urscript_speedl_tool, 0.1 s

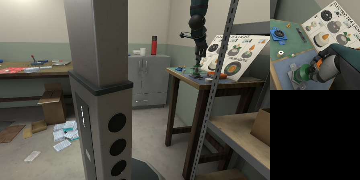R 397 127 855, 0 100 0, 81 0 59, 10, tips 9 30 125, 21 65 126, 7 44 72. Base. Camera 1034, 1 36 93, 100 -2 0

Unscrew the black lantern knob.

speedl(in_tool([0.000, 0.000, 0.000, 0.00, 0.00, 0.00]), a=5)
rq_move(222)
set_thumb([0.000, 0.000, 0.000])
set_index([0.000, 0.000, 0.000])
set_middle([0.000, 0.000, 0.000])
set_base([0.000, 0.000, 0.00])
